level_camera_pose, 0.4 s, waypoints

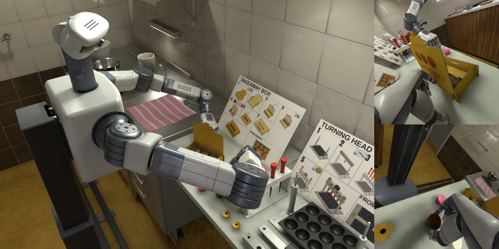R 76 923 895, 0 100 0, -89 0 46, 21, tips 15 21 124, 15 71 125, 6 44 71, -9 40 63, -21 39 57. L 24 912 1212, -23 94 -26, -38 16 91, 54, tips 15 0 124, 15 -95 126, 6 -43 74, -10 -40 66, -22 -39 59. Base. Camera 953, -3 55 83, 100 6 0
R519731474500600500411500546021t500500500i500500500m500500500r500500500l500500500 L506728553477594474462516591054t500500500i500500500m500500500r500500500l500500500 B500500500

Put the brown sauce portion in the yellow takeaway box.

R519729474500600500411500546006t501508499i501493499m500500495r500500496l500501497 L506728553478594474462516591055t500500501i500499500m500499499
